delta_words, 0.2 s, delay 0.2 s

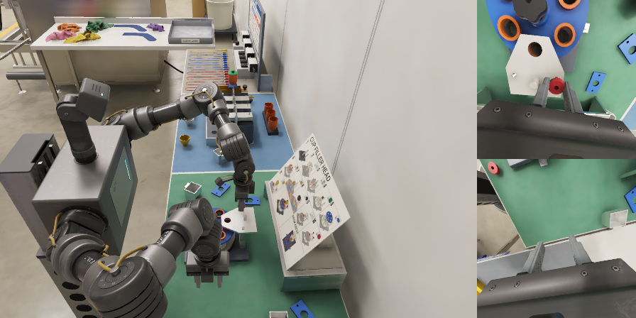R -58 851 477, 0 100 0, 100 0 3, 48. L 39 916 832, 0 100 0, 5 0 100, 27. Base. Camera 1869, 2 64 77, 100 -3 0

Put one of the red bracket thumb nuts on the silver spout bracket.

R right 0 L down 3 cw 2 close 27
